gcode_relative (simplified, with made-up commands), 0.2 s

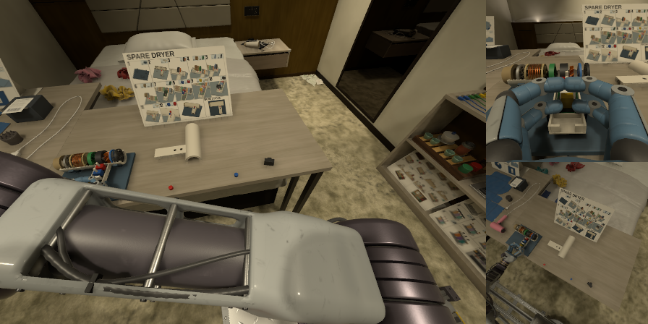R 701 591 76, 100 -3 -5, -3 -100 0, 0, tips 18 -9 127, 18 4 126, -18 14 131, -18 -14 131. Base. Camera 292 175 559, 62 -12 -78, -20 -98 0

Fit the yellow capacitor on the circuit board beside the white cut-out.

G91 G1 X0.5 Y-0.7 Z2.9
M100 (thumb) 0.0 -5.3 3.5
M100 (index) 0.0 6.5 5.3
M100 (middle) 0.0 7.1 4.9
M100 (ring) 0.0 -6.8 4.8
